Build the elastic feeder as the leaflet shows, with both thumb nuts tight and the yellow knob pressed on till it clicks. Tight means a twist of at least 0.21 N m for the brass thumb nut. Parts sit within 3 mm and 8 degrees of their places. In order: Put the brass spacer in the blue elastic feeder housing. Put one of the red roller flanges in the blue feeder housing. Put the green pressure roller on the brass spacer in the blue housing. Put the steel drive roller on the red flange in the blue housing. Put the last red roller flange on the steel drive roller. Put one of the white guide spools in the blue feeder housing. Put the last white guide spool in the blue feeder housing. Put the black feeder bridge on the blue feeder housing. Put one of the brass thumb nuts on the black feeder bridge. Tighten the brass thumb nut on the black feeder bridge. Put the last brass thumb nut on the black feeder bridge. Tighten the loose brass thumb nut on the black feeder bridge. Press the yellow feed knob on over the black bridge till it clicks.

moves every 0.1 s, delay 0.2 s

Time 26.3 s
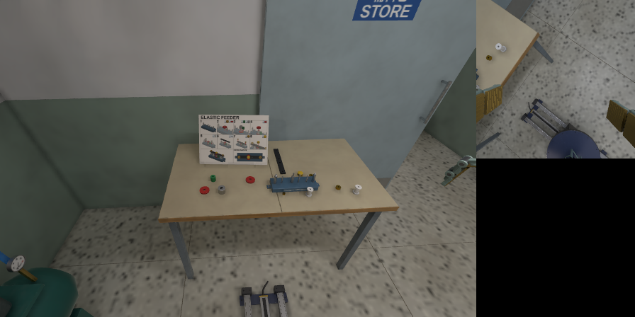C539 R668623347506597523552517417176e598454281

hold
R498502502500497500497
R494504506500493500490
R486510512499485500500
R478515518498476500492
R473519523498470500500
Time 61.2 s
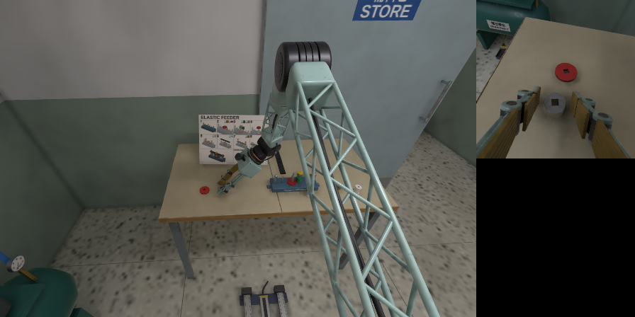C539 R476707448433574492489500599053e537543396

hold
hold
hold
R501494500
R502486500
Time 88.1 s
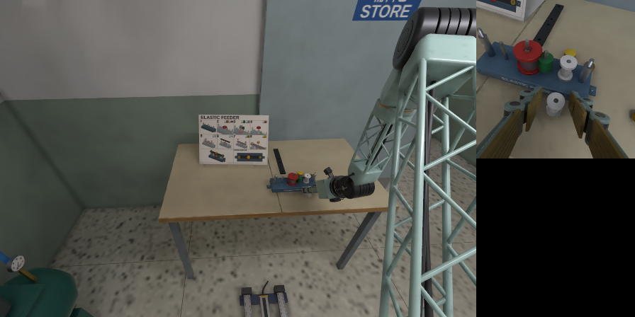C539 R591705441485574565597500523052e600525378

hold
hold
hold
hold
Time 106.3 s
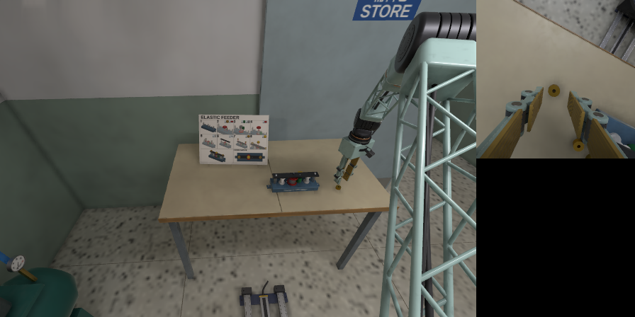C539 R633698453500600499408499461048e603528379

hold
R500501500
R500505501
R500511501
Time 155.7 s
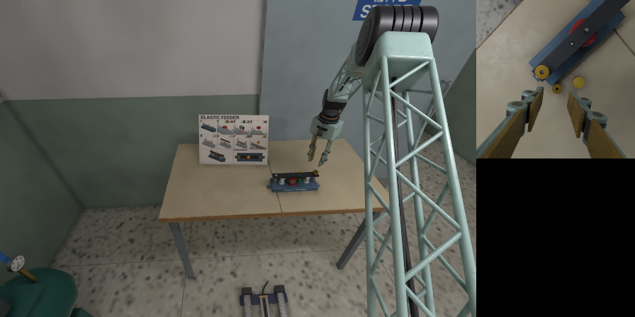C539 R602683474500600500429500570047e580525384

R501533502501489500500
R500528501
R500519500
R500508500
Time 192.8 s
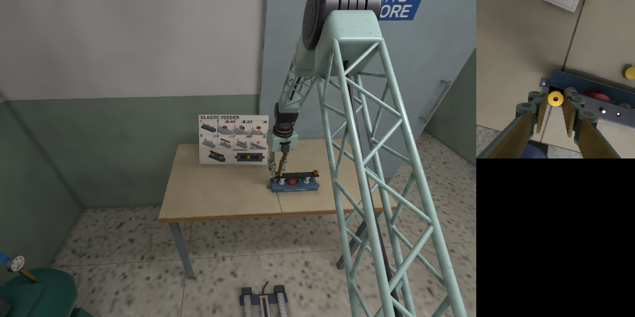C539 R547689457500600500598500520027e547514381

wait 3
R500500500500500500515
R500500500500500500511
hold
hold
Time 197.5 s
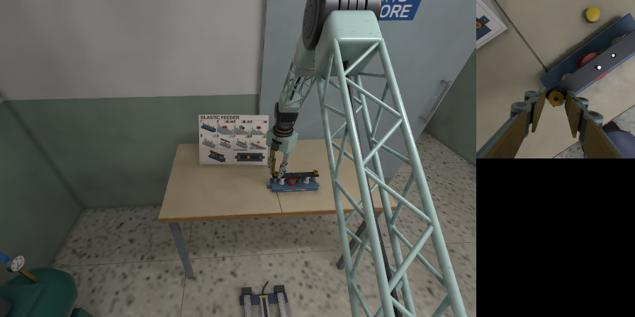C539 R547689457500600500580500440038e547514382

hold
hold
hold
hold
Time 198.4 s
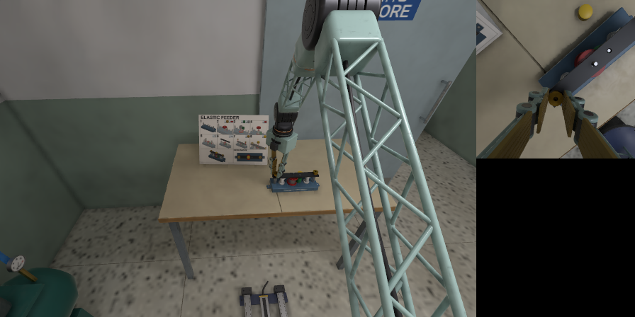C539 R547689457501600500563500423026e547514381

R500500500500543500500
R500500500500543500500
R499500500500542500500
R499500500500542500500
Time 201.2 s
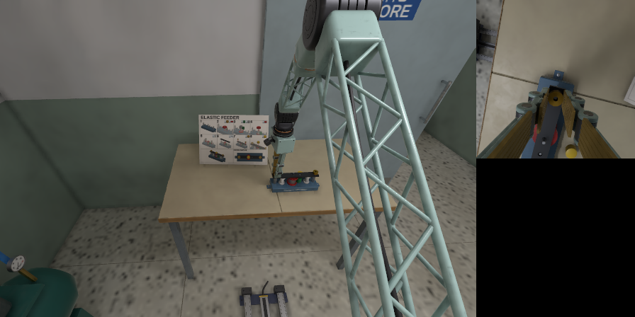C539 R547690457500600500490500599026e547514381

R499500500500519501500
R499500500500518501500
R499500500500514500500
R499500500500509500500
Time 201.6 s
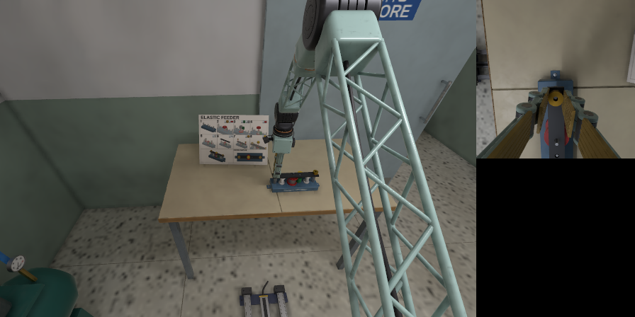C539 R547690457500600500514500599026e547514381

R500500500500500500500
hold
hold
hold
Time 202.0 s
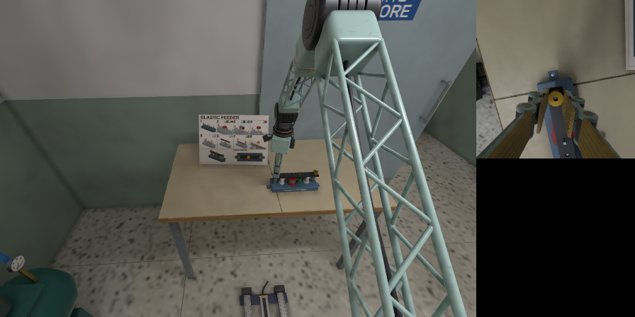C539 R547690457500600500526500596026e547514381

hold
R500500500500501500500
R499499500500512500500
R499499500500524500500
R499499500500530500500
R499499500500531500500
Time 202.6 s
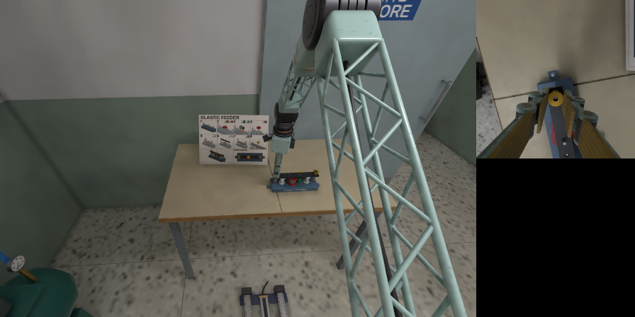C539 R547690457500600500531500595026e547514381

R500499500500532500500
R500499500500530500515
R500499500500519500510
hold
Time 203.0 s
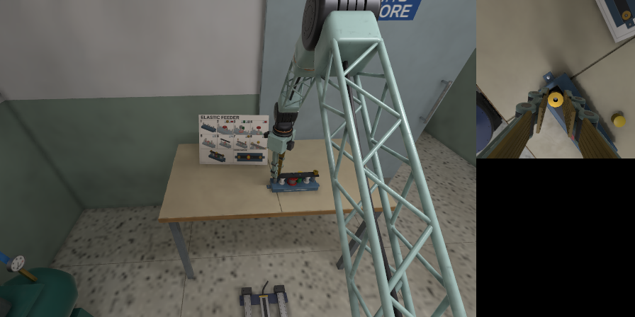C539 R547690457500600500568500574027e547515381

hold
hold
hold
R501494500
R503488501500501500500
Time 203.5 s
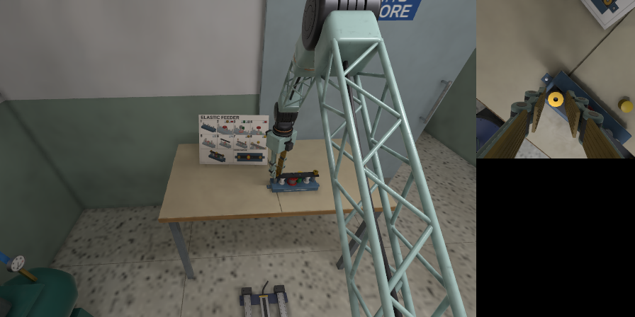C539 R547689457500600500579500561038e547514382

R514484508500503500503
R527486516500505500506
R540495523500507501500
R547503527500508501507
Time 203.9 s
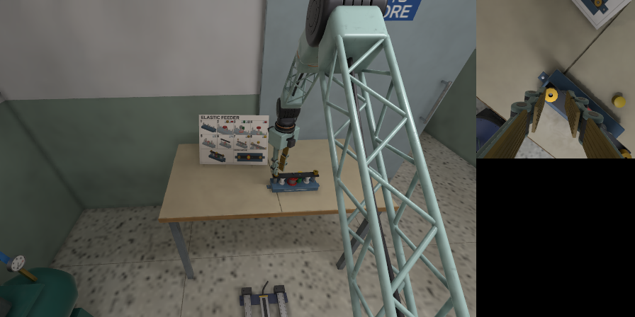C539 R551684460501600500581499559038e548512380

R551508530500509500500
R551509530501509499504
R548512528501509499500
R543517525501508499500
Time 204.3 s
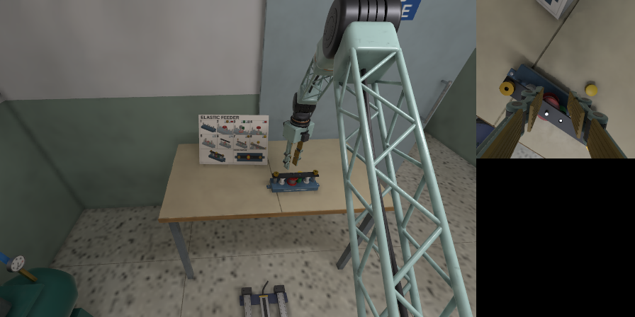C539 R570685471499600499587501549050e560520384

R532526519502505499500
R519530512502503499500
R509527506
R502520502
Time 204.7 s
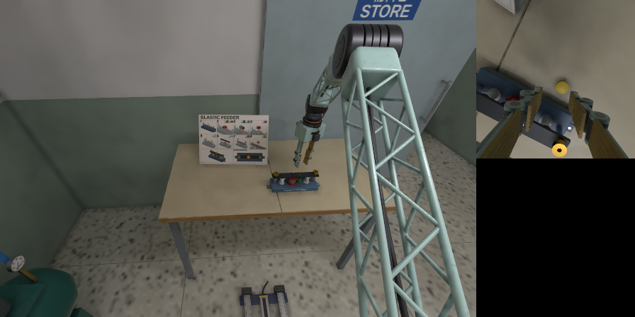C539 R586693480498600498591502540051e571533390

R500509499
hold
R500500500
R499500500
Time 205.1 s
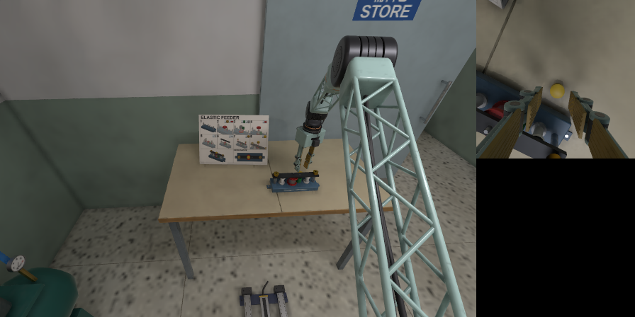C539 R588700481499600499592501540051e573539393

hold
hold
R500505501
R500511502
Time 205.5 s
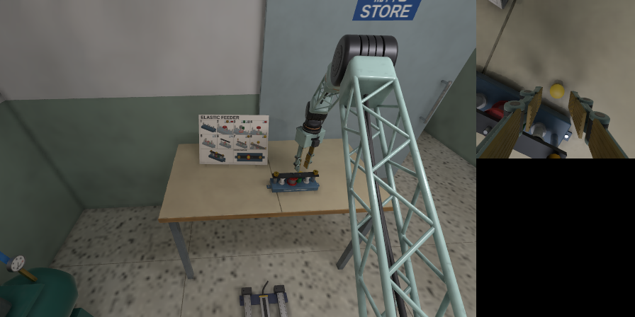C539 R588700481500600500592500540051e573539393

R500520502
R500524503
R500522502501501499500
R499516501
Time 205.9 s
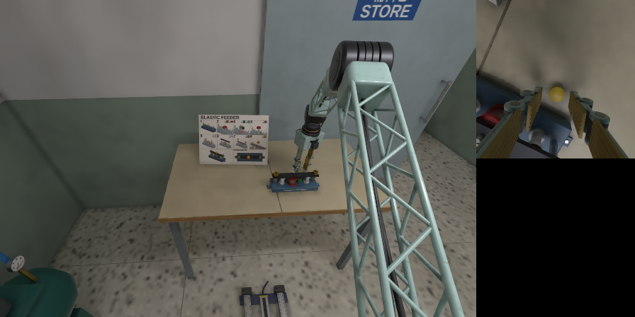C539 R588706481499600499592501540051e573542394

R499506499501500500500
hold
hold
R500500500500500500460
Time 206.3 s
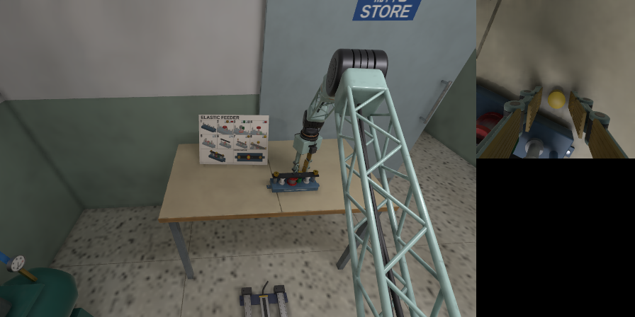C539 R588711482500600500592500539051e573547396

R500500500500500500460
R500500500500500500460
R500500500500500500460
R500500501500500500468
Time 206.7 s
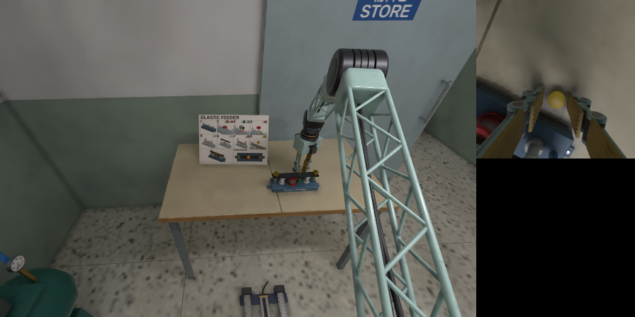C539 R588711482500600500592500539038e573547396

hold
hold
hold
R500494500
R500486499
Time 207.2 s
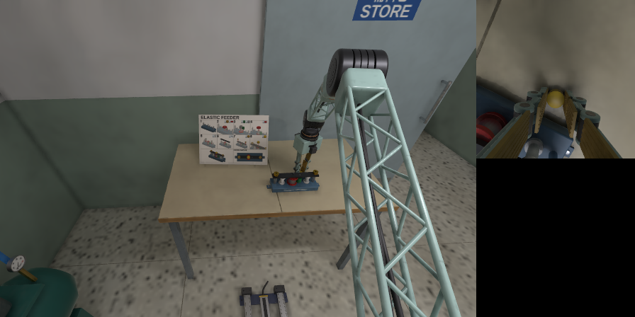C539 R588711482500600500592500539031e573547396

R499471499500499500500
R498460497500496500500
R493453491499487500500
R489455485499478500500
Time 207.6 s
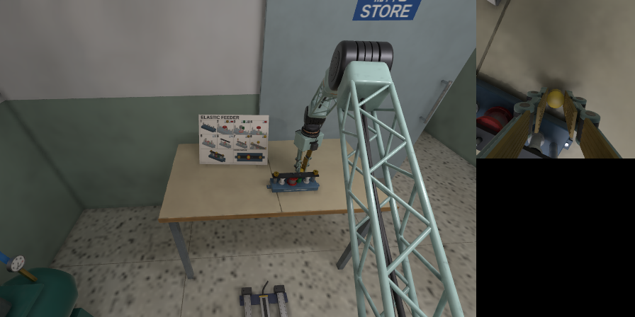C539 R587703481500600501591499541031e573542394

R485467481498471500500
R483480478498467500500
R483490477498466500500
R483492477498466500500
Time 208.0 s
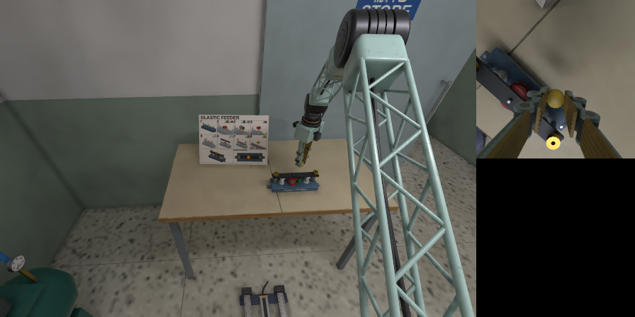C539 R582687475500600502572498569031e569526387

R483492477498466500500
R482494477498466500500
R484494478498468500500
R486497481498472500500
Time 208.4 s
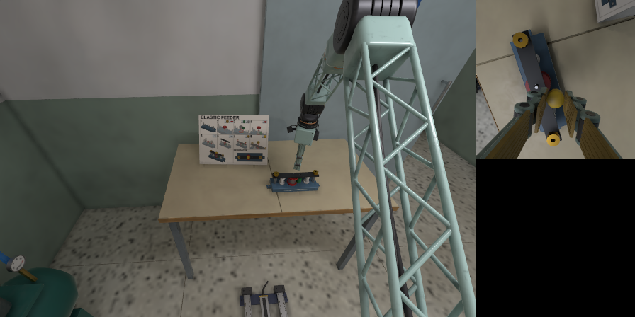C539 R575684465501600501530498595031e565517382

R491504488498482501500
R495510494499491501500
R499509499499497501500
hold
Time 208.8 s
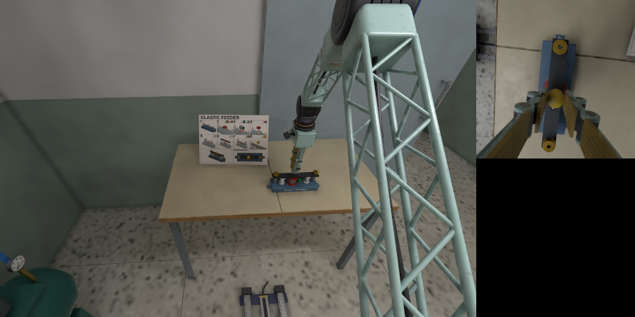C539 R570683459501600500496500600031e561512379

R500499500
hold
hold
R500501500
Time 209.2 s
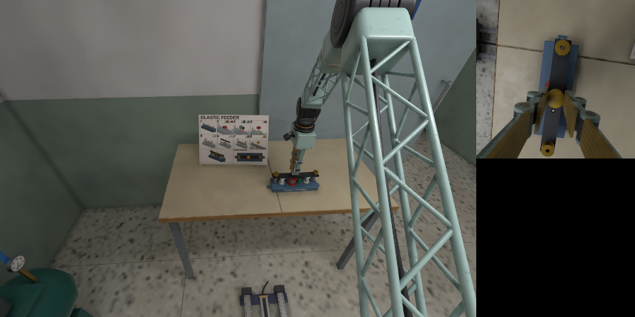C539 R570685458500600500495500600031e562513380

R500502500
R501504500
R501505500
R500506500
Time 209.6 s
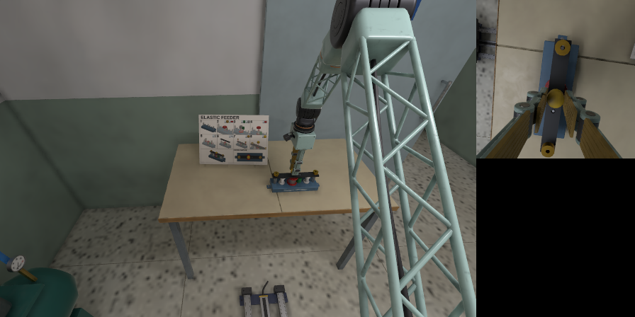C539 R570686458500600500495500600031e562513380

R500506500
R500506500
R500506500
R500506500
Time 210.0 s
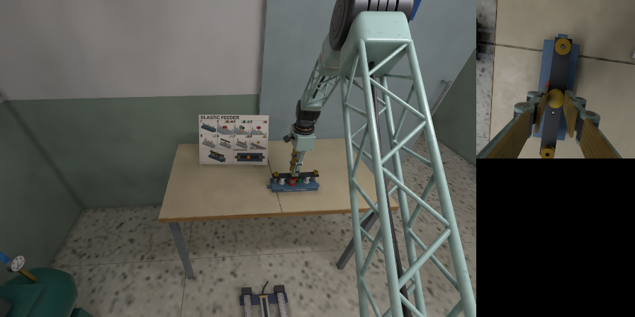C539 R570688458500600500495500600031e562515381

R500506500
hold
R500500500
hold
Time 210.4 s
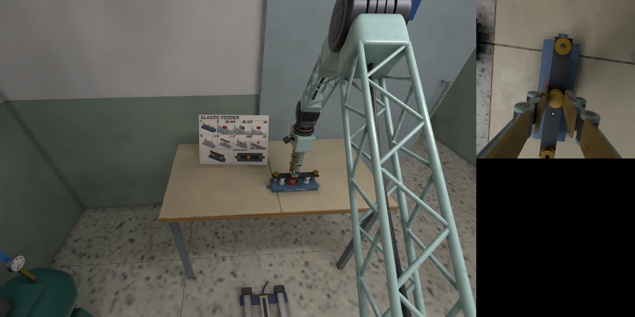C539 R570689459500600500495500600031e562516382

hold
hold
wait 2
R500500500500500500515
R500501500500500500513
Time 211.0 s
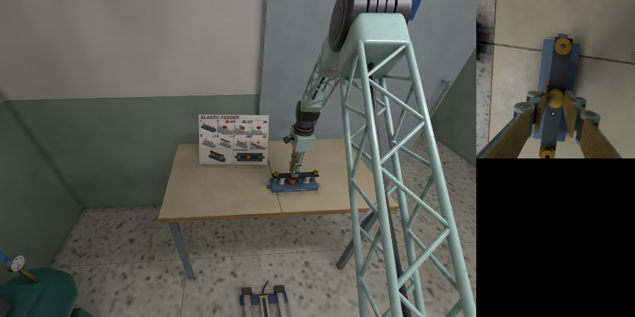C539 R570689458500600500495500600031e562516382

hold
R500500500
hold
R501496500
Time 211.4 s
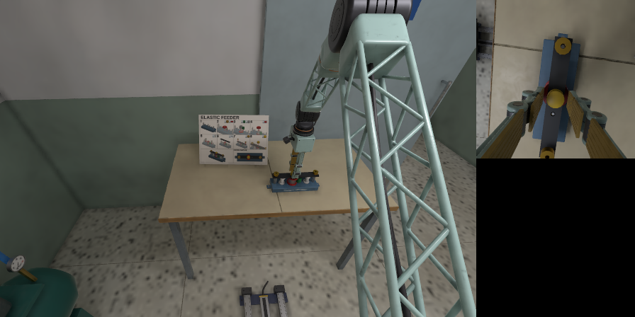C539 R570689458500600500495500600044e562516382

R502490500500500500511
R507479500
R513467501500500500528
R522458502
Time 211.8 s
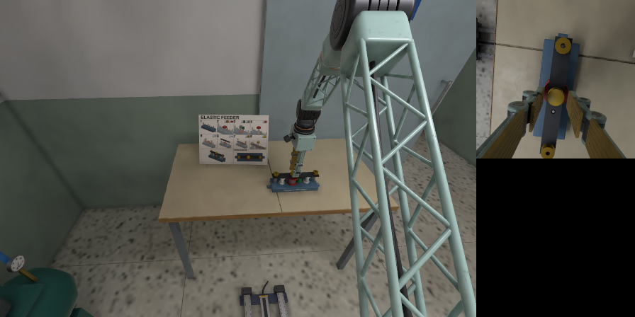C539 R571685458500600500495500600045e562513380

R530453502500500500529
R533455502
R531460501499500500505
R524470501
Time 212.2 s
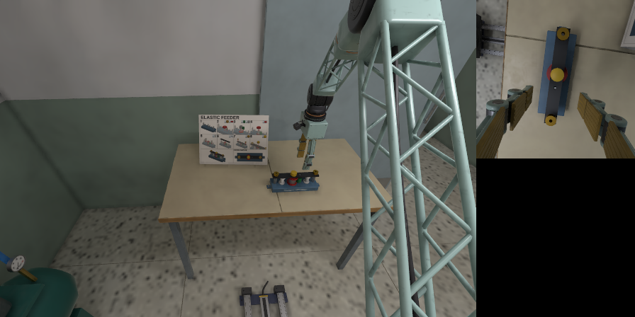C539 R581669459500600501495499600086e566505374

R516481502
R508491501
R503497501
hold
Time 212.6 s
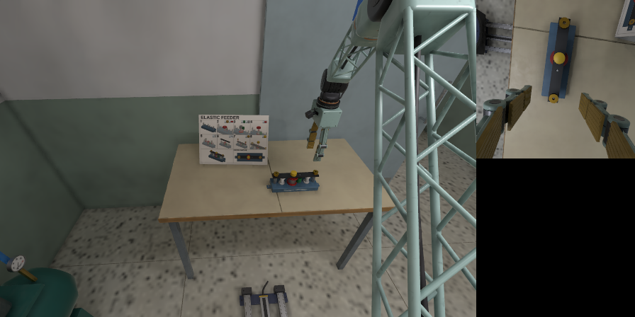C539 R590657459500600500495500600090e572500368

hold
hold
hold
hold
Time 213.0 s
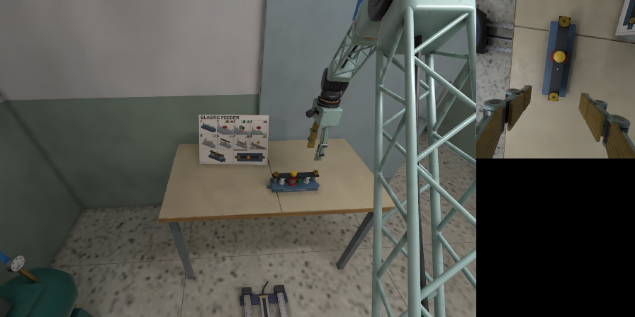C539 R590657460500600500495500600090e572500368

hold
hold
hold
hold
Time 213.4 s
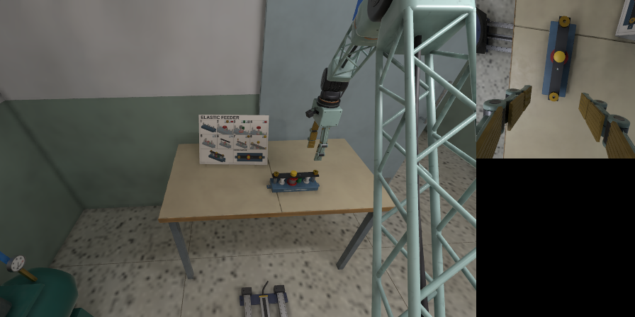C539 R590657460500600500495500600090e572500368

hold
hold
hold
hold
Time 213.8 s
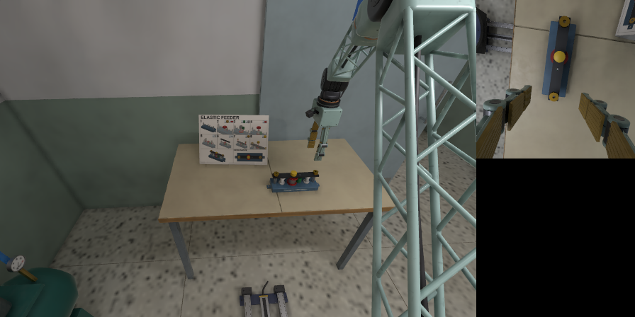C539 R590657460500600500495500600090e572500368

done
